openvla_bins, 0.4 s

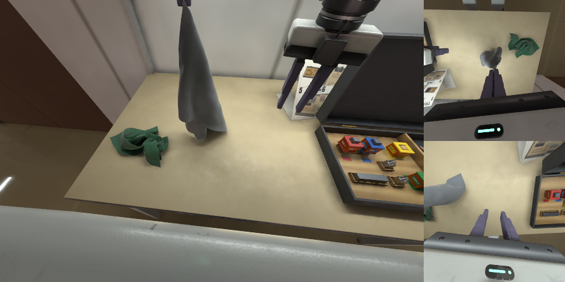R 205 -95 368, 0 58 81, 95 25 -18, 36. L -52 -270 263, -1 58 81, -100 4 -4, 2. Base. Head 6 54. Camera 1268, 0 -58 -81

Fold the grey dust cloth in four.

114 118 156 128 135 137 72 110 137 141 128 110 103 0 128 128 128 128 128
